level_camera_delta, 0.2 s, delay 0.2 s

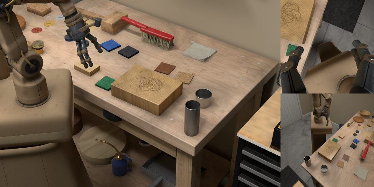R -179 862 1296, 41 88 -24, -28 -13 -95, 94, tips 0 -54 122, 10 54 123, -10 54 123. Camera 1986, -2 62 78, 100 3 0

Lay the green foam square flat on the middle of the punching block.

R505537533486437534476t500516501i500487501m500487501
